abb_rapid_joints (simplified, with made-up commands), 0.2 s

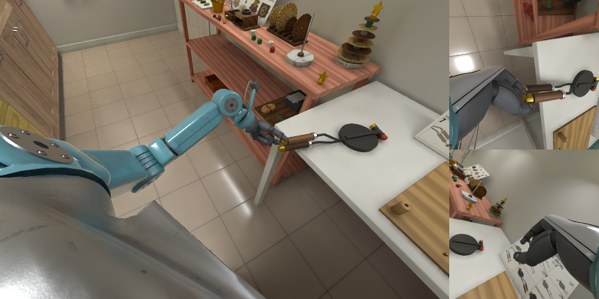R joints 51 24 -8 111 30 -80 8, 624 -241 290, 49 11 -87, 84 19 50, 12, tips 15 28 124, 15 67 126, 6 44 74. L joints 31 25 -16 97 58 -76 117, 556 141 66, 28 -94 -20, -22 -27 94, 10, tips 15 -29 124, 15 -65 125, 6 -43 74. Torso joints 274. Base. Head 38 52. Camera 140 46 521, 48 38 -79, 62 -79 0
T_ROB_R: MoveAbsJ [51.2,24.2,-7.7,111.2,30.2,-80.0,8.4], v10, fine, tool0;
T_ROB_R: g_MoveTo 12.2;
T_ROB_R: Set_thumb [14.9,28.1,124.1];
T_ROB_R: Set_index [15.0,67.1,126.0];
T_ROB_R: Set_middle [6.1,43.5,74.1];
T_ROB_L: MoveAbsJ [30.6,25.2,-15.6,96.6,58.1,-76.3,117.0], v10, fine, tool0;
T_ROB_L: g_MoveTo 10.5;
T_ROB_L: Set_thumb [15.2,-28.7,124.3];
T_ROB_L: Set_index [15.0,-65.0,125.4];
T_ROB_L: Set_middle [6.1,-43.3,74.2];
Set_torso [274.3];
Set_base [0.0,0.0,0.0];
Set_head [38.0,52.4];

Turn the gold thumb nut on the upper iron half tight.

T_ROB_R: g_MoveTo 12.3;
T_ROB_R: Set_thumb [14.9,28.0,124.8];
T_ROB_R: Set_index [15.6,66.8,126.0];
T_ROB_R: Set_middle [6.0,43.9,74.0];
T_ROB_L: MoveAbsJ [29.9,26.1,-18.1,100.9,50.9,-74.7,117.5], v100, fine, tool0;
T_ROB_L: g_MoveTo 4.8;
T_ROB_L: Set_thumb [15.2,-32.0,123.8];
T_ROB_L: Set_index [15.5,-61.4,124.9];
T_ROB_L: Set_middle [6.1,-43.4,73.3];
Set_base [0.1,-0.2,0.0];
Set_head [38.1,52.4];
